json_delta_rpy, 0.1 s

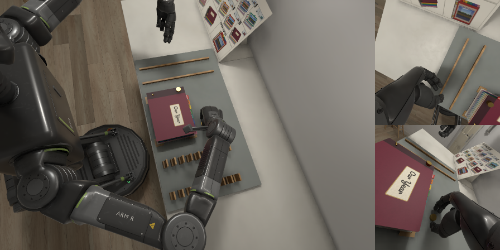R 535 -161 836, 0 0 -100, 43 90 -1, 30, tips 15 24 124, 24 70 125, 7 70 125, -10 40 66, -22 39 59. L 519 200 947, -44 -59 -67, -42 -53 74, 15, tips 15 -32 125, 24 -62 126, 6 -62 126, -10 -41 66, -21 -40 59. Base. Camera 292 -346 1592, 22 25 -94, 90 -42 9

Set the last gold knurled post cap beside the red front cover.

{"right": {"position": {"x": 0.8, "y": 0.6, "z": -1.9}}, "left": {"grip": 0.15}}
